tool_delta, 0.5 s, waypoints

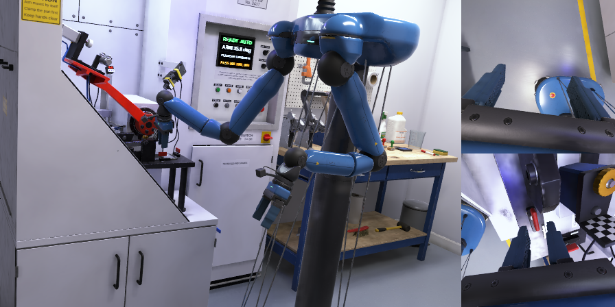R -265 418 1996, 0 95 30, -53 -25 81, 27. L 156 492 1335, -39 90 -19, -18 12 98, 94. Base. Camera 1457, 2 21 98, 99 -11 0

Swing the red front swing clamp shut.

R502497512502498502500 L500500500 B500500500
